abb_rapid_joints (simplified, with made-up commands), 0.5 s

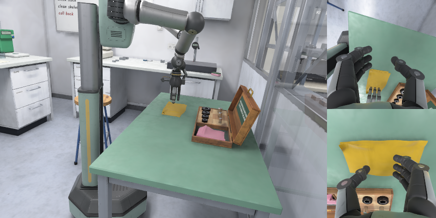R joints 87 11 -119 105 -64 -11 106, 403 -38 68, 1 -3 -100, 24 97 -2, 55, tips 0 -37 145, 23 35 147, 0 36 147, -23 35 147. L joints 94 48 -114 111 -68 -6 -36, 465 247 136, 1 0 -100, 99 -14 1, 46, tips 0 33 145, 23 -31 147, 0 -31 147, -23 -31 147. Torso joints 854. Base. Camera 183 -1344 465, 11 94 -33, 99 -9 8
T_ROB_R: MoveAbsJ [86.8,11.3,-119.1,105.4,-63.5,-11.4,106.3], v10, fine, tool0;
T_ROB_R: g_MoveTo 55.4;
T_ROB_R: Set_thumb [0.0,-37.3,145.1];
T_ROB_R: Set_index [23.0,35.5,146.8];
T_ROB_R: Set_middle [0.0,35.8,146.6];
T_ROB_R: Set_ring [-23.0,35.2,146.9];
T_ROB_L: MoveAbsJ [93.6,47.6,-114.4,111.5,-68.4,-5.9,-35.7], v10, fine, tool0;
T_ROB_L: g_MoveTo 45.6;
T_ROB_L: Set_thumb [0.0,32.5,144.9];
T_ROB_L: Set_index [23.0,-30.5,146.9];
T_ROB_L: Set_middle [0.0,-30.8,146.6];
T_ROB_L: Set_ring [-23.0,-30.9,146.8];
Set_torso [854.3];
Set_base [0.0,0.0,0.0];

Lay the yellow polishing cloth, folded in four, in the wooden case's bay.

T_ROB_R: MoveAbsJ [86.0,12.8,-117.9,104.6,-62.6,-11.0,108.5], v20, fine, tool0;
T_ROB_R: g_MoveTo 56.2;
T_ROB_R: Set_thumb [0.0,-37.7,145.1];
T_ROB_R: Set_index [23.0,35.7,146.9];
T_ROB_R: Set_middle [0.0,36.2,146.6];
T_ROB_R: Set_ring [-23.0,35.6,146.9];
T_ROB_L: g_MoveTo 45.9;
T_ROB_L: Set_thumb [0.0,32.8,144.9];
T_ROB_L: Set_index [23.0,-30.1,146.8];
T_ROB_L: Set_middle [0.0,-30.2,146.5];
T_ROB_L: Set_ring [-23.0,-31.1,146.8];
Set_base [-0.1,-0.1,0.0];
